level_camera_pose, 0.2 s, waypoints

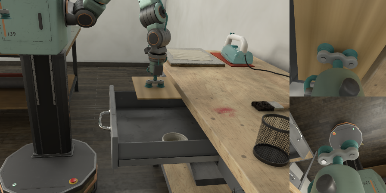R -431 107 760, 0 100 0, -99 0 -15, 40. L 59 351 899, -1 100 0, 99 1 14, 0. Camera 1264, 2 40 91, 100 -6 0
R392527440500600500401500485040 L515588475499600500599501514000

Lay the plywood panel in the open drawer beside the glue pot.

L515589475499600500599501514000
